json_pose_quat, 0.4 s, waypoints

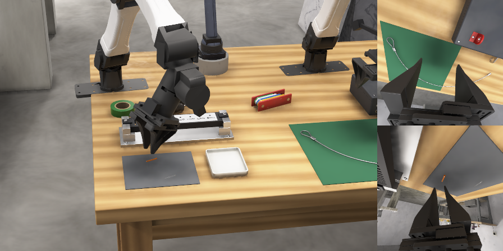R 448 -256 37, 13 -51 -85, 78 58 -23, 18. L 399 294 120, -3 -2 -100, -1 100 -2, 75. Camera 1625 -446 788, -84 20 -50, 22 97 1
{"right": {"position": [0.448, -0.256, 0.037], "rotation": [0.173, 0.407, 0.872, -0.210], "gripper": 0.018}, "left": {"position": [0.399, 0.294, 0.120], "rotation": [0.014, 0.006, -1.000, 0.009], "gripper": 0.075}}

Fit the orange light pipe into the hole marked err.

{"right": {"position": [0.450, -0.252, 0.027], "rotation": [0.245, 0.564, 0.764, -0.195]}}
